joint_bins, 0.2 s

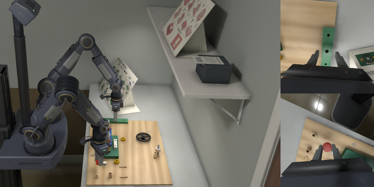R joints 12 29 14 126 -49 37 15, 359 -209 64, 0 0 -100, -46 89 0, 31. L joints 0 39 -7 105 -26 37 13, 456 246 48, 0 0 -100, 3 100 0, 55. Torso joints 521. Base. Camera 354 -1588 1190, 12 88 -47, 99 -9 8

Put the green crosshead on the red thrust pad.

112 111 140 135 147 143 141 69 128 128 128 128 128 128 128 127 128 128 128 128
